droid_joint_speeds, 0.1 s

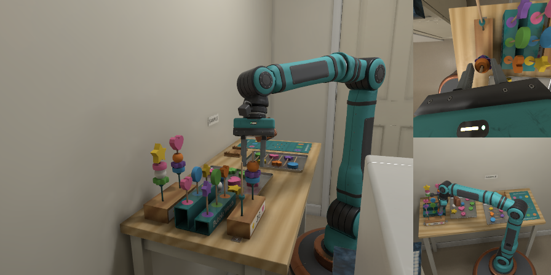R joints -47 -7 102 13 72 134, 423 449 157, 1 31 -95, 100 -1 0, 38. Camera 355 1215 413, 24 -94 -23, -97 -24 -4

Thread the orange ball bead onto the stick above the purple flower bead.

[0.00, 0.00, 0.00, 0.00, 0.00, 0.00, 0.58]
